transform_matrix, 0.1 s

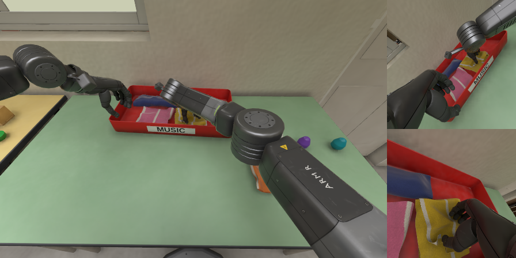R 670 13 20, -1 0 -100, 77 -64 -1, 48, tips 15 18 124, 21 82 125, 4 80 125, -12 76 122, -28 78 110. L 546 240 176, 2 -8 -100, -88 47 -5, 35, tips 15 -22 124, 21 -72 125, 4 -72 125, -13 -73 122, -27 -75 109. Base. Head 0 40. Camera 139 1 517, 68 0 -73, 0 -100 0
right matrix: 0.643 0.766 -0.013 0.670 0.766 -0.643 0.003 0.013 -0.006 -0.011 -1.000 0.020; gripper: 0.048; thumb: 0.015 0.018 0.124; index: 0.021 0.082 0.125; middle: 0.004 0.080 0.125; ring: -0.012 0.076 0.122; little: -0.028 0.078 0.110
left matrix: -0.476 -0.880 0.015 0.546 -0.877 0.473 -0.081 0.240 0.064 -0.052 -0.997 0.176; gripper: 0.035; thumb: 0.015 -0.022 0.124; index: 0.021 -0.072 0.125; middle: 0.004 -0.072 0.125; ring: -0.013 -0.073 0.122; little: -0.027 -0.075 0.109
base: 0.000 0.000 0.000
head: 0.001 0.698

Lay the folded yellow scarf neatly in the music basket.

right matrix: 0.643 0.766 -0.015 0.667 0.766 -0.643 0.002 0.016 -0.008 -0.012 -1.000 0.017; gripper: 0.058; thumb: 0.015 0.011 0.124; middle: 0.004 0.083 0.125; ring: -0.012 0.083 0.122; little: -0.027 0.086 0.110
left thumb: 0.015 -0.021 0.124
